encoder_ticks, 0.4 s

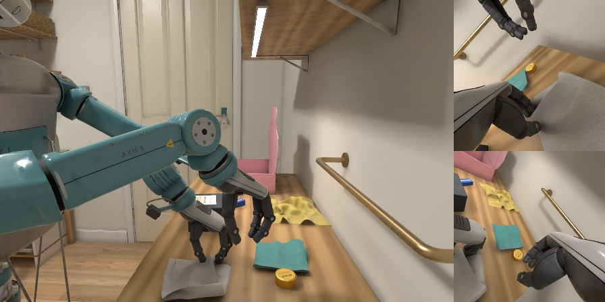R joints 73 20 -59 76 50 -67 16, 639 -79 133, 0 0 -100, 86 51 0, 21, tips 15 29 125, 21 64 126, 4 65 125. L joints 67 15 -83 86 22 -77 79, 559 29 16, 2 0 -100, -100 -6 -2, 20, tips 14 -29 124, 21 -64 126, 4 -64 125. Torso joints 261. Base. Camera 637 -543 378, -7 98 -19, 100 7 0
2878,2280,1376,2913,2620,1287,2230,21,15,29,125,21,64,126,4,65,125,2812,2215,1106,3024,2295,1170,2949,20,14,-29,124,21,-64,126,4,-64,125,261,0,0,2048

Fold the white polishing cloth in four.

2879,2279,1376,2911,2621,1287,2229,20,15,29,125,21,65,126,4,64,125,2811,2215,1105,3022,2293,1172,2950,4,15,-36,124,21,-54,126,4,-55,125,261,0,0,2048
